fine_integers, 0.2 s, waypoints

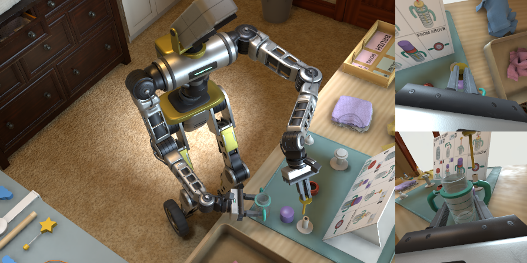R 510 -8 799, 50 85 -16, 86 -51 1, 55. L 628 84 947, 48 -4 -87, -8 -100 0, 12. Base. Camera 1301 -578 2360, -60 27 -75, 49 87 -8
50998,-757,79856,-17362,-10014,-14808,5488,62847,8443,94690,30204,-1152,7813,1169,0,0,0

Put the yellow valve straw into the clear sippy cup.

51001,-757,79868,-17370,-10020,-14813,4504,59845,6084,97289,30097,-1675,7785,791,-12,7,0
